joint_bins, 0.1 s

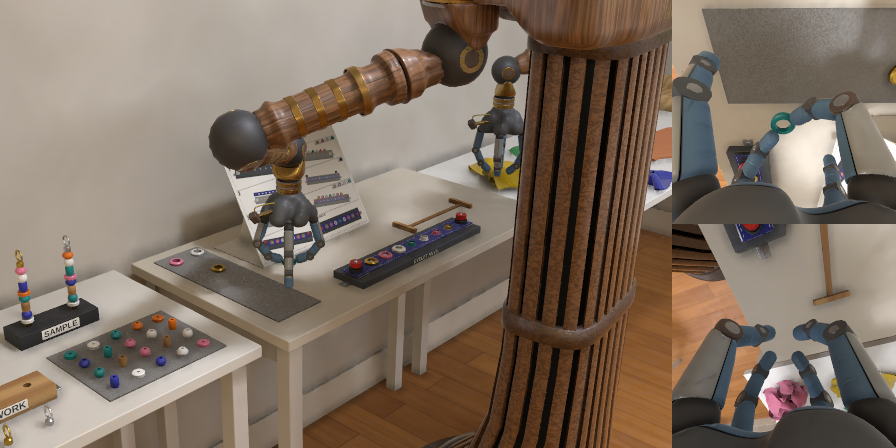R joints 107 90 -122 137 65 -69 103, 318 -497 146, 0 0 -100, 37 -93 0, 42, tips 0 -31 179, 31 1 179, 0 31 179, -31 0 179. L joints 62 76 -120 123 60 -74 -72, 490 251 69, 0 0 -100, 78 62 0, 29, tips 0 25 163, 116 0 177, 0 -24 163, -118 0 177. Torso joints 480. Base. Camera -726 1727 942, 55 -75 -38, -81 -59 1

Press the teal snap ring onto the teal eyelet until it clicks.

128 128 128 128 128 128 128 54 128 128 128 128 128 128 128 128 128 128 128 128 121 124 129 131 124 123 139 19 128 128 128 128 128 128 128 128 128 128 128 128 128 128 128 128
